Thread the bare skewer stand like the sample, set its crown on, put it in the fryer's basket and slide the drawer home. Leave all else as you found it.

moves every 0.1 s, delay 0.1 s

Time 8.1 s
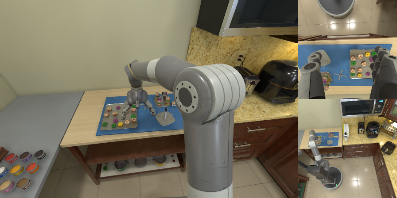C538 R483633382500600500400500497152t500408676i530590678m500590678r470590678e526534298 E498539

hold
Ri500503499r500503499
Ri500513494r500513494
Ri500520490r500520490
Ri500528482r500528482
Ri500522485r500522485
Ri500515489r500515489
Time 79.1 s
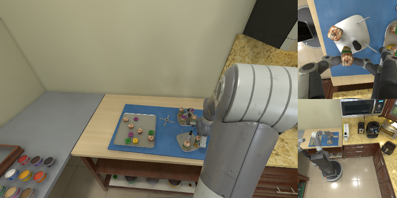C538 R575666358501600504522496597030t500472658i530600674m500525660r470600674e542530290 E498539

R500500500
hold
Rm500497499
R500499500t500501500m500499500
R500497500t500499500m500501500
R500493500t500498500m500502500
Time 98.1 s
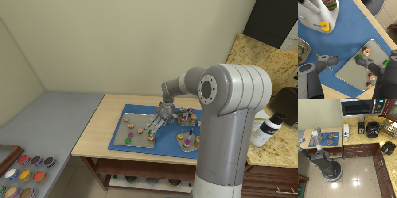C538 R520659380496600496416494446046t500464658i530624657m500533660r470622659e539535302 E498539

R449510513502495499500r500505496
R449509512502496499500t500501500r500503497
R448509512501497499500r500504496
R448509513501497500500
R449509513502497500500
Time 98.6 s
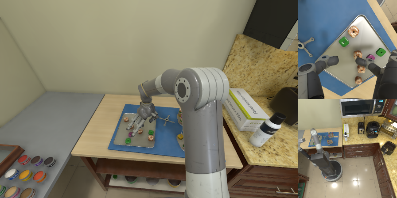C538 R492664388499600498420498440045t500464658i530625657m500533660r470623658e528542313 E498539

R450509512502497499500
R454510511502497499500
R469513508501498500500
R487514503
R497509501
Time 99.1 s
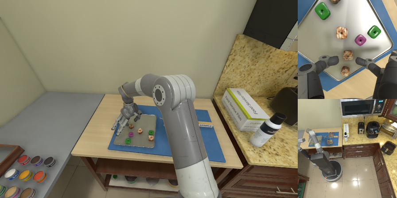C538 R467670394501600499423500436045t500465658i530625657m500533660r470625656e516553323 E498539

hold
hold
hold
hold
hold
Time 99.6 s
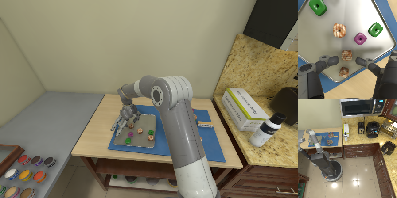C538 R466673394500600500423500436045t500465658i530625657m500533660r470625656e515554324 E498539

R500503500
R501507501
R501512501
R500514500
R500512500
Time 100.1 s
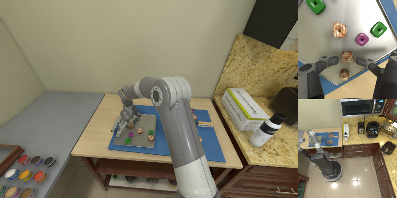C538 R466676394500600500423500436045t500465658i530625657m500533660r470625656e514555325 E498539

R500508500
hold
hold
hold
Rt500506500m500492500
Rt500510500m500488500
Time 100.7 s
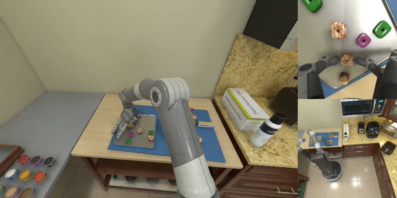C538 R466679394500600500423500436045t500465658i530625657m500533660r470625656e514557326 E498539

Rt500513500m500488500
Rt500502499m500499499r500499501
Rt500501499i500497502m500498498r500495505
Ri500493506m500496497r500493506
R500496500t500502499i500492507m500495498r500493506
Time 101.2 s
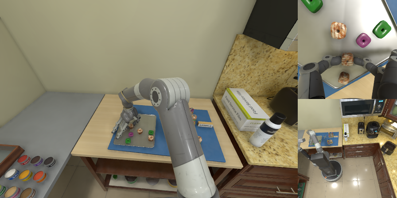C538 R466679394500600500423500436031t500471658i530624658m500526660r470624657e514557326 E498539

R501489500t500503499i500492506r500492506
R508480498i500492506r500492506
R520473496500501500500r500492506
R533473493500502500500i500492505m500495499r500492505
R542480490500503500500t500503499r500493504
